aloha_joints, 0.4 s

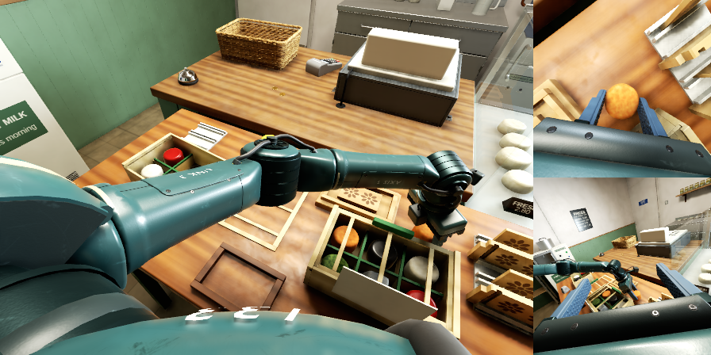R joints -3 38 47 120 -66 79 -36, 379 -344 1208, 63 77 -7, 77 -63 -5, 110. L joints 68 -7 -82 49 -116 65 7, 558 -118 895, 21 -25 -95, -76 -65 0, 53. Torso joints 470. Base. Head 30 46. Camera 99 40 1399, 60 35 -72, 50 -87 0
[1.185, -0.124, -1.429, 0.863, -2.024, 1.133, 0.125, 0.48, -0.048, 0.656, 0.814, 2.092, -1.153, 1.377, -0.628, 1.00, 0.470, 0.000, 0.000, 0.000, 0.522, 0.801]

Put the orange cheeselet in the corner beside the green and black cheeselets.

[1.240, -0.075, -1.408, 0.976, -2.004, 1.209, 0.173, 0.44, -0.048, 0.656, 0.815, 2.094, -1.153, 1.377, -0.627, 1.00, 0.470, 0.000, 0.000, 0.000, 0.522, 0.801]
